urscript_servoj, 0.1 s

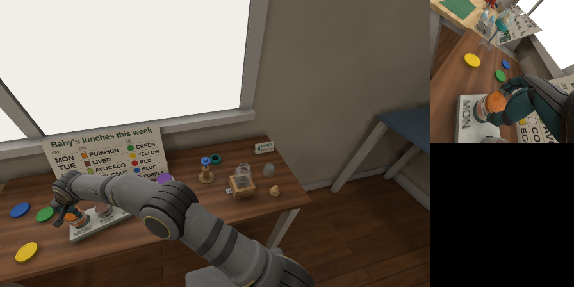R joints -47 58 12 53 -8 33 -5, 428 531 91, 0 0 -100, 50 87 0, 44, tips 13 11 105, 20 67 105, 6 68 105. Torso joints 501. Base. Camera 20 141 698, 71 -17 -69, -24 -97 0
servoj([-0.8183, 1.0115, 0.2180, 0.9223, -0.1435, 0.5797, -0.0852])
rq_move(116)
set_thumb([0.013, 0.011, 0.105])
set_index([0.020, 0.067, 0.105])
set_middle([0.006, 0.068, 0.105])
set_torso([0.501])
set_base([0.000, 0.000, 0.0000])

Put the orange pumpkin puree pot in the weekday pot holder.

servoj([-0.8150, 1.0082, 0.2190, 0.9314, -0.1432, 0.5739, -0.0873])
rq_move(162)
set_thumb([0.015, 0.033, 0.101])
set_index([0.019, 0.057, 0.104])
set_middle([0.005, 0.056, 0.102])
set_base([0.000, 0.000, 0.0001])
